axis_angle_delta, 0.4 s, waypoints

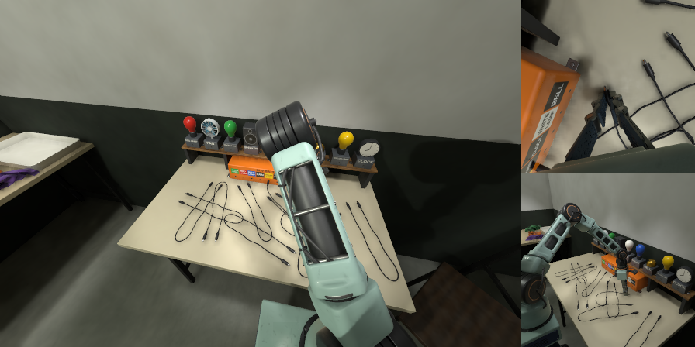R 571 37 842, 11 -13 -98, -77 -64 0, 11. Base. Camera 1 151 1512, 72 14 -68, 19 -98 0

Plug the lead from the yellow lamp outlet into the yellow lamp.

position: 3.3 -6.2 9.6; rotation: 0.01 0.01 1.00 23.5; gripper: 0.0
base: 0.0 0.0 0.0
